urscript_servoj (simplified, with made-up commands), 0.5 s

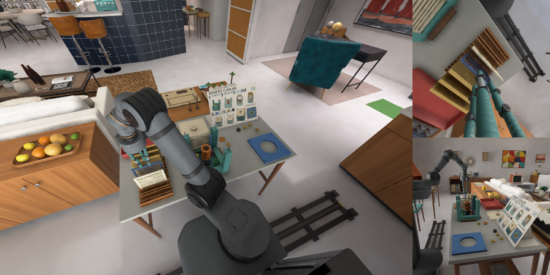R joints -25 -8 34 97 -15 57 108, 526 278 194, -1 1 -100, -100 1 1, 32. Torso joints 800. Base. Camera 13 139 853, 62 -25 -74, -37 -93 0
servoj([-0.4363, -0.1356, 0.5901, 1.7002, -0.2542, 0.9961, 1.8784])
rq_move(191)
set_torso([0.800])
set_base([0.000, 0.000, 0.0000])

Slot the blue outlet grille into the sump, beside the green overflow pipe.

servoj([-0.4424, -0.1303, 0.6683, 1.7534, -0.2162, 0.8363, 1.9323])
